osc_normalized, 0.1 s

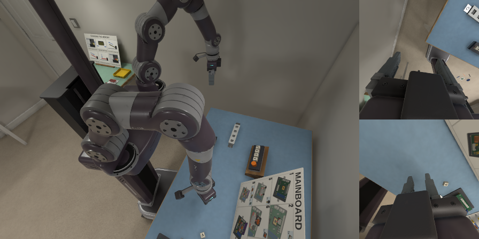R 339 -198 75, 1 0 -100, 69 -72 0, 32. L 328 428 206, 0 0 -100, 0 -100 0, 94. Base. Camera 383 -417 805, -23 63 -74, 97 19 -13

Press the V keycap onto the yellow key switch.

[0.005, -0.140, -0.003, 0.000, -0.001, -0.086, 0.32, 0.000, 0.000, 0.000, 0.000, 0.000, 0.000, -1.00, 0.000, 0.000, 0.000]
